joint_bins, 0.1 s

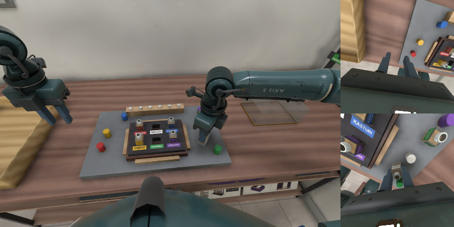R joints 88 44 -97 116 -95 83 -155, 397 -155 68, 0 0 -100, 73 -68 0, 25. L joints 96 61 -88 110 -86 95 -132, 429 278 161, 1 1 -100, -1 -100 -1, 36. Torso joints 348. Base. Camera 110 -8 478, 70 -7 -71, -10 -99 0

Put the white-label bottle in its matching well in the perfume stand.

132 128 132 128 134 133 133 0 128 128 128 128 128 128 128 83 128 128 128 128
